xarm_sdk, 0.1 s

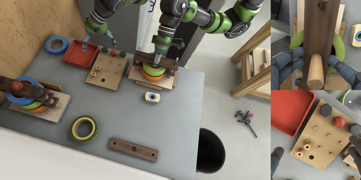R 503 -237 955, 5 1 -100, -83 55 -4, 120, tips 0 -69 146, 12 68 147, -12 68 147. L 398 12 957, -2 -3 -100, 94 34 -3, 42, tips 0 30 145, 12 -28 146, -12 -28 146. Base. Camera 820 149 1521, -38 -20 -91, -58 82 6
right.set_servo_cartesian([502.6, -237.5, 955.4, -177.8, 2.1, -123.4])
right.set_gripper_position(809)
right.move_thumb(0.0, -69.1, 145.6)
right.move_index(11.5, 68.3, 146.8)
right.move_middle(-11.5, 67.8, 147.0)
left.set_servo_cartesian([398.1, 12.0, 957.1, -178.5, 1.3, 110.0])
left.set_gripper_position(280)
left.move_thumb(0.0, 30.2, 145.1)
left.move_index(11.5, -28.5, 145.9)
left.move_middle(-11.5, -28.4, 146.3)
base.move(0.0, 0.0, 0.0)

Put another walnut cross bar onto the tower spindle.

right.set_servo_cartesian([502.5, -237.6, 955.4, -177.8, 2.0, -123.3])
right.move_thumb(0.0, -69.1, 145.5)
right.move_index(11.5, 68.5, 146.9)
right.move_middle(-11.5, 67.6, 147.1)
left.set_servo_cartesian([397.7, 12.7, 954.9, -178.5, 1.3, 110.0])
left.set_gripper_position(181)
left.move_thumb(0.0, 2.6, 135.8)
left.move_index(11.5, -6.6, 139.4)
left.move_middle(-11.5, -3.9, 137.9)
